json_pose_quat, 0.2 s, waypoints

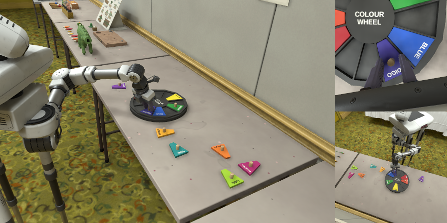R 574 384 45, 21 29 -93, 81 -58 0, 31. Base. Camera 766 -713 715, -8 85 -53, 99 11 4
{"arm": {"position": [0.574, 0.384, 0.045], "rotation": [0.085, -0.875, -0.449, -0.162], "gripper": 0.031}, "base": [0.000, 0.000, 0.000]}

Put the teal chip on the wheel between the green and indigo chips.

{"arm": {"position": [0.574, 0.384, 0.048]}}
